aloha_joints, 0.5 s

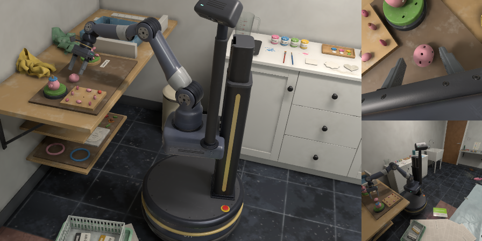R joints 21 44 54 38 78 -88, 654 -85 73, 31 53 -79, 86 -51 0, 67. Torso joints 292. Base. Camera -21 1722 1095, 6 -82 -57, -99 -10 5
[0.369, 0.776, 0.938, 0.666, 1.359, -1.528, 0.61, 0.292, 0.000, 0.000, 0.000]

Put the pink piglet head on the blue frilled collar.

[0.346, 0.810, 0.995, 0.678, 1.268, -1.573, 0.53, 0.292, 0.000, 0.000, 0.000]
